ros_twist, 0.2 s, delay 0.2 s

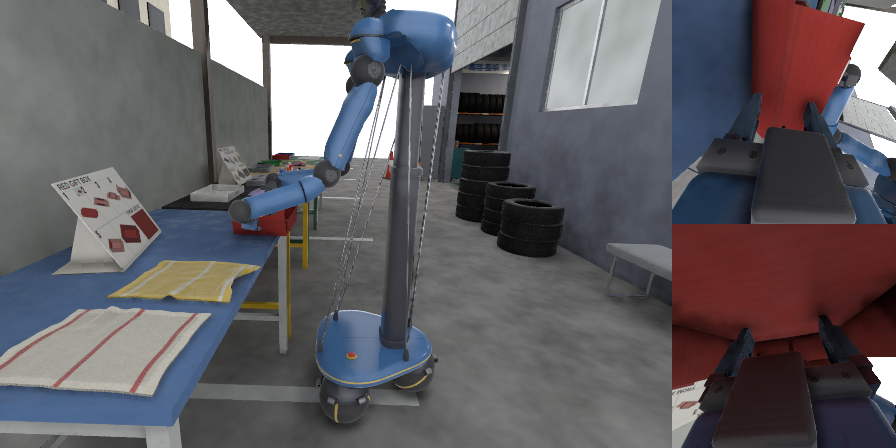R 468 -12 821, 4 67 -74, -100 6 0, 94. L 476 145 879, -6 -93 -36, -2 -36 93, 62. Base. Camera 195 1505 1232, -2 -97 -26, -100 1 3

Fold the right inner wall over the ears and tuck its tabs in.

right_twist: {linear: {x: 0.000, y: 0.000, z: 0.000}, angular: {x: 0.00, y: 0.00, z: 0.00}}
right_gripper: {position: 0.094}
left_twist: {linear: {x: -0.003, y: -0.024, z: 0.003}, angular: {x: 0.17, y: -0.01, z: 0.00}}
left_gripper: {position: 0.062}
cmd_vel: {linear: {x: 0.000, y: 0.000}, angular: {z: 0.00}}
